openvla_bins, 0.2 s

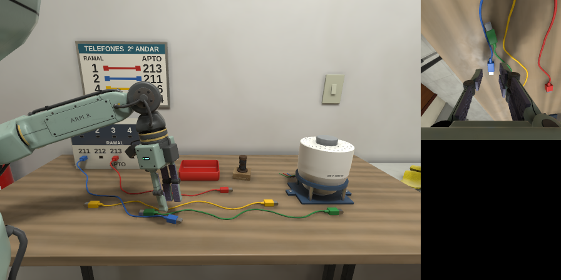R -104 143 548, 15 96 24, 36 -28 89, 34. Base. Camera 362, 1 -96 -29

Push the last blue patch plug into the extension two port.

128 131 129 128 128 128 72 128 128 128
